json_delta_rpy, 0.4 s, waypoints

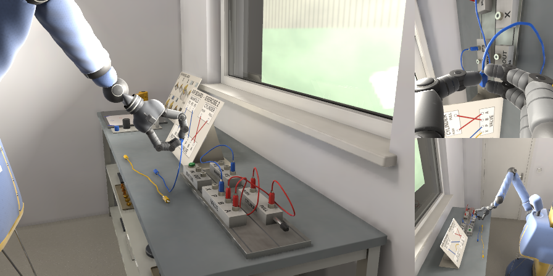R 721 -31 185, 74 7 -67, -67 -2 -74, 4, tips 0 -15 159, 15 10 161, -15 14 161. Base. Camera 573 -1284 538, 18 95 -27, 98 -19 -1

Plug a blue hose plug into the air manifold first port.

{"arm": {"position": {"x": 25.5, "y": 55.2, "z": 14.5}, "rotation": {"roll": -25.0, "pitch": -6.1, "yaw": 26.1}, "grip": 0.00, "thumb": {"thumb_x": 0.0, "thumb_y": 19.5, "thumb_z": -13.5}, "index": {"index_x": 0.0, "index_y": -15.5, "index_z": -10.5}, "middle": {"middle_x": 0.0, "middle_y": -19.0, "middle_z": -11.0}}, "base": {"forward": 0.1, "left": -0.1, "turn_left": 0.0}}
